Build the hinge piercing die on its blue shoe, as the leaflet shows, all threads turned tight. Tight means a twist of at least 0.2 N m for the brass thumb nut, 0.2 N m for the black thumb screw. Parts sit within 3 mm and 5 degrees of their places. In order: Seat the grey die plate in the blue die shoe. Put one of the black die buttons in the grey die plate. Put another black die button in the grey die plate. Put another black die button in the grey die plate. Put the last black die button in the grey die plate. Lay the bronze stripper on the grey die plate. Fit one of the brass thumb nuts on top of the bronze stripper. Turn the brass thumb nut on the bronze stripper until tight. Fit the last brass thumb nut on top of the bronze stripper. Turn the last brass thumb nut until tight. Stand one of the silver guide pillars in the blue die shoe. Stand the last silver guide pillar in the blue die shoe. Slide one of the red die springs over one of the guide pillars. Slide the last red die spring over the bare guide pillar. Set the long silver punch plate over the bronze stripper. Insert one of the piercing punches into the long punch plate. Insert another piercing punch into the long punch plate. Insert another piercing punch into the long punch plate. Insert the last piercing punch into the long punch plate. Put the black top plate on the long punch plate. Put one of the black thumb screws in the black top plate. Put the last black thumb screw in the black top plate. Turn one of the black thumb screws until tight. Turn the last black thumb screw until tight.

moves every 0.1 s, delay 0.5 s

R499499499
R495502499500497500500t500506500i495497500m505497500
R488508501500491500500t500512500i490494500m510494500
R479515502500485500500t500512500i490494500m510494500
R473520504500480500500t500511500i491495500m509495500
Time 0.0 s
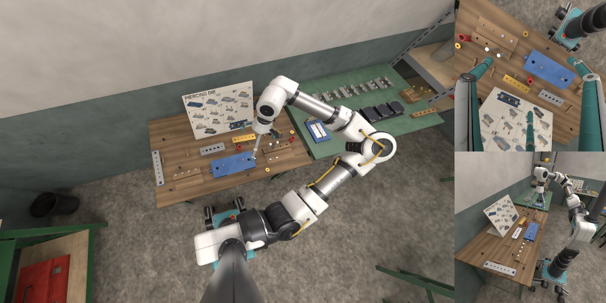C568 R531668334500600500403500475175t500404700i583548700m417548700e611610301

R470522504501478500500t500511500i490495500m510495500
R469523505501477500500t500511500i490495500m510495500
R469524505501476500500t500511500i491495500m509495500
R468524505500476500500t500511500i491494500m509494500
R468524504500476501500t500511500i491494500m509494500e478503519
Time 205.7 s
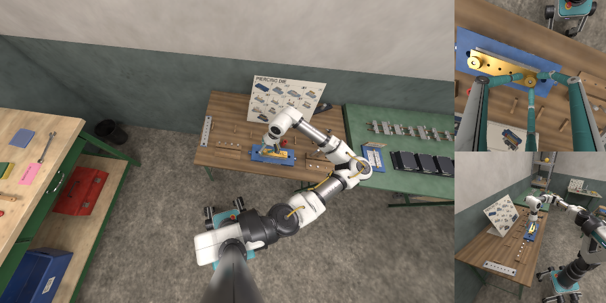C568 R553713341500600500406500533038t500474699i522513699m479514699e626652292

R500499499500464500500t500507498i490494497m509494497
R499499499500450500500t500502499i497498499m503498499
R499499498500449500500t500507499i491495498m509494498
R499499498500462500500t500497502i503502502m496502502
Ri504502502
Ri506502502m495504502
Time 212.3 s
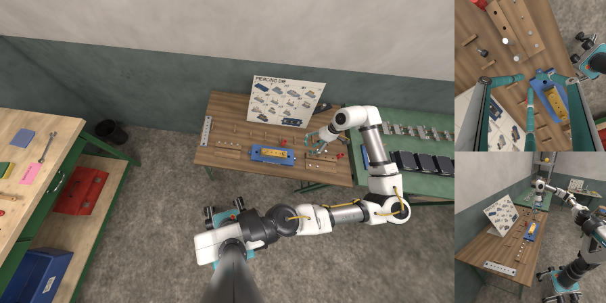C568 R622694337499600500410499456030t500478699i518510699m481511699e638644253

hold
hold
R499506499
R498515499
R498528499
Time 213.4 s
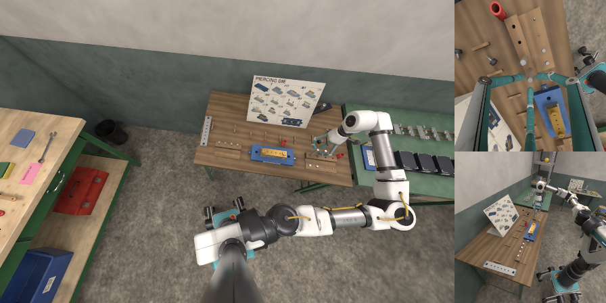C568 R628704337500600499414500449030t500478699i518510699m481511699e638643249

Re500501501
hold
Rt500502500i498499500m502499500
Rt500505500i496498500m504498500
Ri496498500
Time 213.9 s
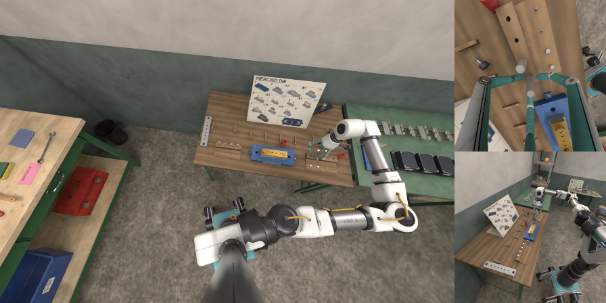C568 R628715336500600499414500449030t500478699i518510699m481511699e638643247

Rt500505500i496498500m504498500
Rt500505500i496498500m504497500
Rt500505500i496498500
Rt500505500i496498500m504497500
Rt500499500i500499500m504498500
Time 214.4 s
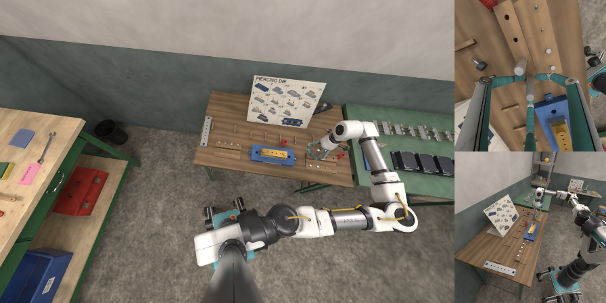C568 R628716336500600500414500449022t500483699i515509699m485509699e638643247

Rt500502499i497498499m503499499
Rt500507498i492495497m507496497
Rt500509497i490495496
Rt500507498m507496497
Rm507495497
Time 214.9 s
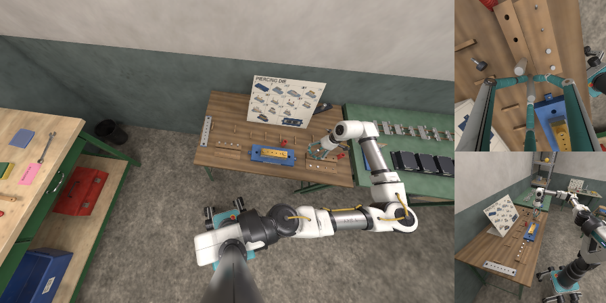C568 R628716336500600500414500449014t500488700i512507700m488507700e638643247

Rm508495497
Ri492495497
hold
hold
R499489499
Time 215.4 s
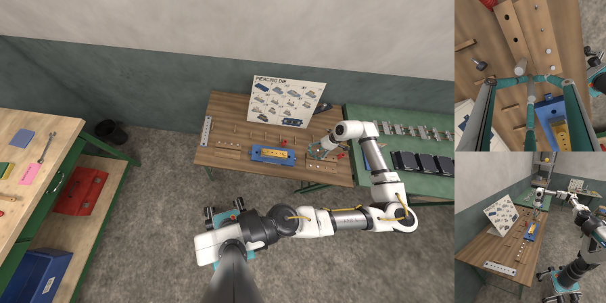C568 R628716336500600500414500449012t500489699i511507699m489506699e638643247

R499479499
R497464500
R492454501
R477451505500497500500t500507497i491494496m509495496
R462455509500495500500t500508497i490493496m510494496
R447467513500493500500t500509497i488493495m511493495
R438478515500493500500
R433486516500492500500
